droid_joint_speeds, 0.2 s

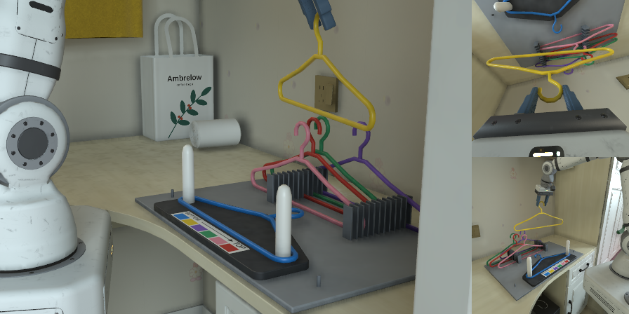R joints -33 9 94 -12 55 -150, 544 271 396, 41 6 -91, -15 99 0, 49. Torso joints 446. Base. Camera 225 -839 413, 14 96 -22, 99 -15 0

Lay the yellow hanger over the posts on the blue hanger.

[-0.41, 0.01, 0.00, -0.68, 0.61, 2.26, 0.64, 0.000, 0.000, 0.000, 0.00]
